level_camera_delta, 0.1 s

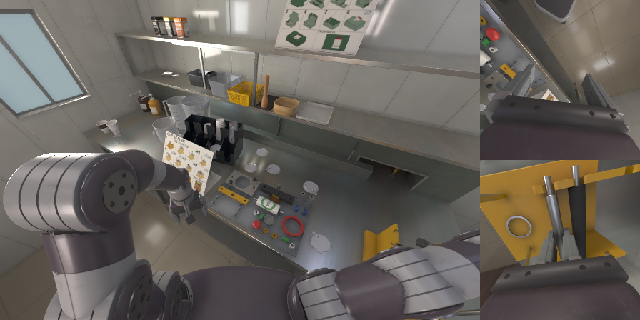R 702 723 163, 9 98 17, 51 -19 84, 17. L -187 586 299, 0 100 1, -96 0 -27, 94. Base. Camera 882, 0 69 72, 100 0 0

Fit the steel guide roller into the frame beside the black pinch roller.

R500500500500500500515 L500500500 B500500500
